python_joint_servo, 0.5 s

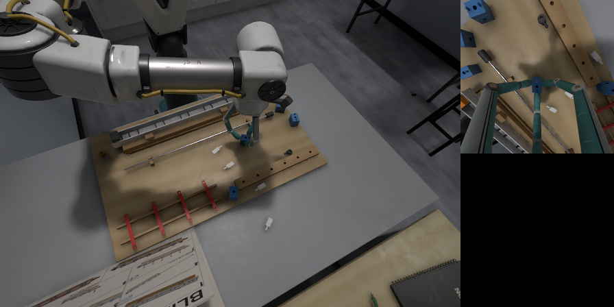R joints 102 16 -99 90 -86 83 -42, 510 65 43, 0 0 -100, 43 -90 0, 24, tips 0 -20 199, 15 9 200, -15 9 199. Torso joints 247. Base. Camera 819 -149 607, -43 23 -87, 43 90 3
arm.servo_j([1.785, 0.284, -1.724, 1.573, -1.495, 1.447, -0.734])
arm.gripper.move(0.024)
arm.move_thumb(0.000, -0.020, 0.199)
arm.move_index(0.015, 0.009, 0.200)
arm.move_middle(-0.015, 0.009, 0.199)
torso.move(0.247)
base.move(0.000, 0.000, 0.000)

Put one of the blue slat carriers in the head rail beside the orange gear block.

arm.servo_j([1.821, 0.286, -1.706, 1.596, -1.462, 1.472, -0.664])
arm.gripper.move(0.006)
arm.move_thumb(0.000, -0.009, 0.196)
arm.move_index(0.002, 0.001, 0.195)
arm.move_middle(-0.005, 0.002, 0.195)
